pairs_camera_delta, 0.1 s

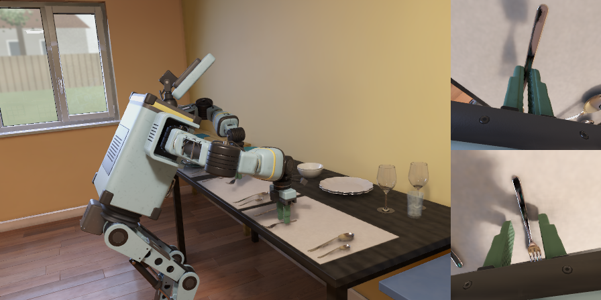R 218 255 1346, 8 97 21, 40 17 -90, 32. L 64 130 1775, 6 98 21, 87 5 -49, 8. Base. Camera 566, -7 -98 -21

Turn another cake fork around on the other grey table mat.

R: position x=+0 y=+8 z=+2 rotation rx=+0.0 ry=+0.0 rz=-0.1 | L: position x=+0 y=+0 z=+0 grip=-8 | base forward=+0 left=+0 turn_left=+0.0
